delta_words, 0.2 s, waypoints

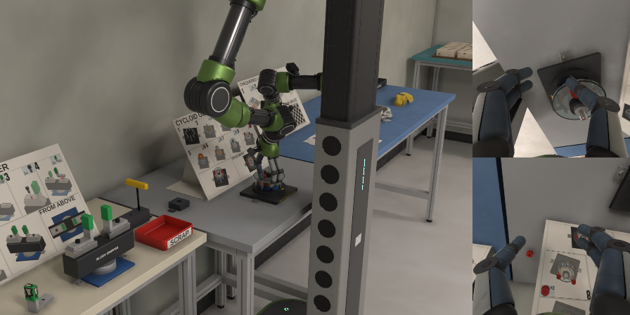R 139 723 2221, -1 100 0, -32 0 -95, 81, tips 0 -50 145, 12 49 147, -12 48 147. L 106 767 1876, 0 100 0, -56 0 83, 52, tips 0 32 145, 12 -37 147, -12 -37 147. Base. Camera 856, 0 35 94, 100 0 0

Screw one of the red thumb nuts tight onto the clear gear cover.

R away 1 tipaway 0 close 1t500500500i500499500m500500500 L left 7 up 6 away 25 tipaway 0 open 11t500512501i500500500m500500500 B500500500
